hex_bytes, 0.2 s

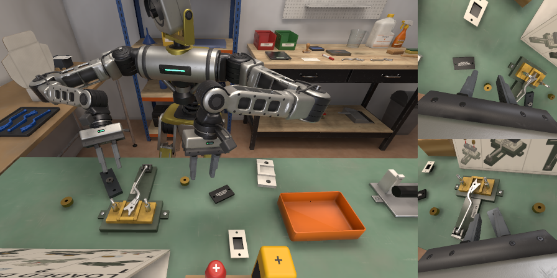R -287 438 440, 28 74 -61, -91 1 -41, 28. L -15 402 380, -11 98 -15, -95 -14 -27, 42. Base. Camera 1384, 0 60 80, 100 0 0

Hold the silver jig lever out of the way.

87875685A6E07E5946BF48008008008008008009E7800800800
